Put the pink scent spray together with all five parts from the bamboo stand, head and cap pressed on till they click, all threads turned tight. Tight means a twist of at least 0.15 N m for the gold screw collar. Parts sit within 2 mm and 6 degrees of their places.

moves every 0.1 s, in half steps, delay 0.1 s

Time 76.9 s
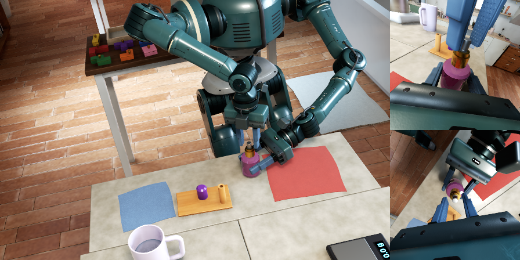C537 R509700491500600500591500458034e449612522 L506715489411526461460500592054e600689568

R480460489500500500506
R451470471
R425496457500502500500
R415522451e448532505
R411538450500502500500
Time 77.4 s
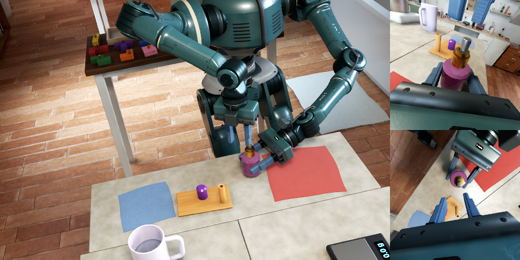C537 R501694486500600500590500457040e442611525 L506715489411526461460500592054e601689568

R409546447
R413544448
R416542453500502502500
R434538463
R462536477
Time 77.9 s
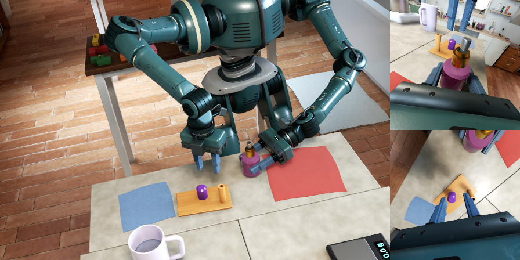C537 R478704473500600500590500456040e432620526 L506715489411526461460500592054e601689569

R486528489
R497516497
R500508500
hold
hold
